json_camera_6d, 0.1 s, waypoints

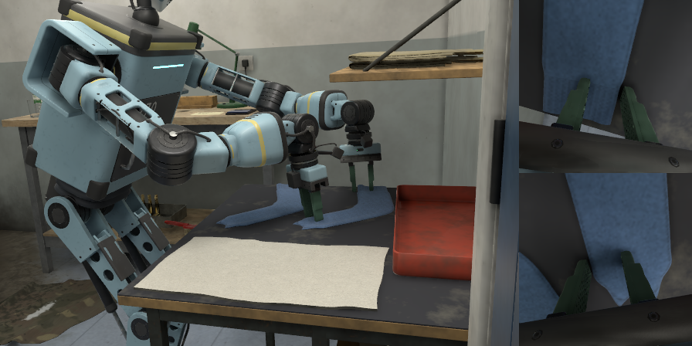R 129 98 1176, 19 96 22, 41 13 -90, 35. L 289 39 1381, 9 99 11, -98 7 21, 35. Base. Camera 1175, -5 -97 -24
{"right": {"position": [0.129, 0.098, 1.176], "rotation": [0.890, -0.260, 0.374, 0.415, 0.126, -0.901], "gripper": 0.035}, "left": {"position": [0.289, 0.039, 1.381], "rotation": [-0.200, 0.130, -0.971, -0.975, 0.067, 0.210], "gripper": 0.035}, "base": [0.000, 0.000, 0.000]}

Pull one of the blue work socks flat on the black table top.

{"right": {"position": [0.129, 0.105, 1.178], "rotation": [0.886, -0.258, 0.386, 0.425, 0.118, -0.897], "gripper": 0.036}, "left": {"position": [0.291, 0.050, 1.384], "rotation": [-0.198, 0.134, -0.971, -0.975, 0.072, 0.208], "gripper": 0.036}, "base": [0.000, 0.000, 0.000]}
